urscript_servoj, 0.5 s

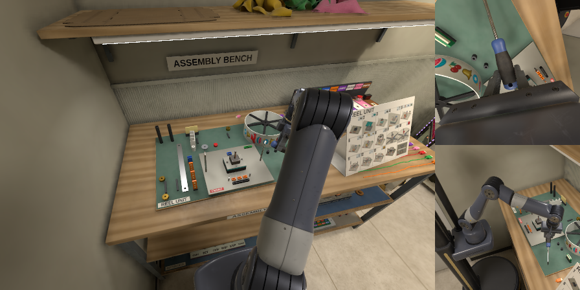R joints 36 48 59 9 84 77, 504 -276 132, -7 24 -97, -91 39 16, 32. Torso joints 519. Base. Camera 21 132 688, 69 -18 -70, -25 -97 0
servoj([0.6222, 0.8454, 1.0300, 0.1580, 1.4636, 1.3406])
rq_move(181)
set_torso([0.519])
set_base([0.000, 0.000, 0.0000])

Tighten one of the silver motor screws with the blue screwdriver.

servoj([0.8257, 0.8950, 0.9910, 0.7107, 1.6604, 1.0986])
rq_move(187)
set_base([0.000, 0.000, -0.0001])
